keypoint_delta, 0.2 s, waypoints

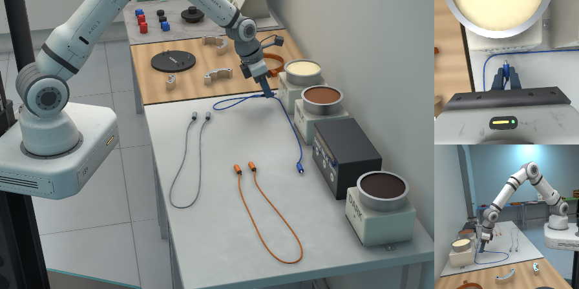R 118 1021 1895, 34 94 6, 18 0 -98, 13. Base. Camera 1074, -2 54 84, 100 3 0

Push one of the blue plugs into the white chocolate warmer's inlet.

R504500500502501488497501513 B500500500
